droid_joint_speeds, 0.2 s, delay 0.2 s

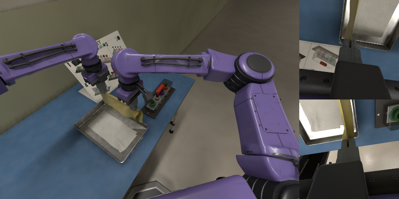R joints 108 23 86 100 -38 -109 66, 440 -15 188, 0 0 -100, 71 -70 0, 2. L joints 121 22 59 78 -29 -96 -61, 568 113 188, 0 0 -100, -70 71 0, 2. Torso joints 741. Base. Head -12 50. Camera 125 -17 603, 63 -13 -77, -21 -98 0

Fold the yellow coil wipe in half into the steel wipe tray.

[0.00, 0.03, 0.00, 0.03, 0.00, 0.01, -0.01, 1.00, 0.01, -0.02, 0.00, 0.00, 0.01, -0.01, 0.02, 1.00, 0.000, 0.001, 0.000, 0.00, 0.00, 0.00]
